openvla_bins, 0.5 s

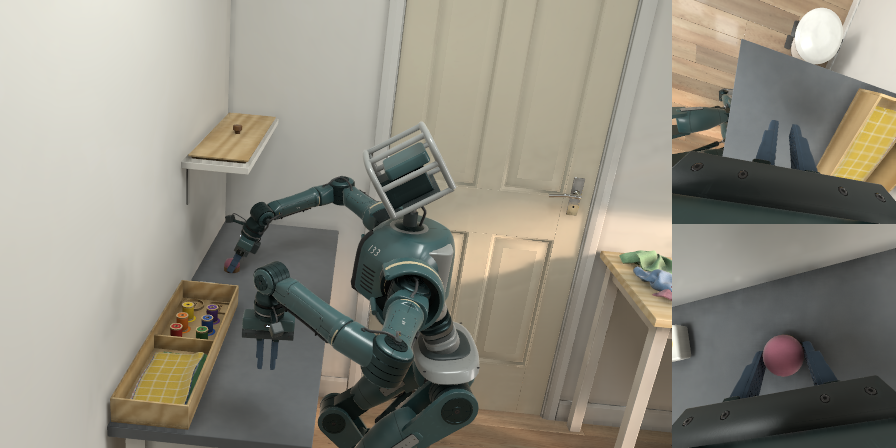R -339 134 2198, -50 80 34, 5 -36 93, 51. L -154 307 1483, -9 93 36, -100 -7 -6, 17. Base. Camera 1752, 9 -93 -36

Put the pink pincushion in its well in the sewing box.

128 123 126 128 128 128 93 128 128 128 128 128 128 39 128 128 128
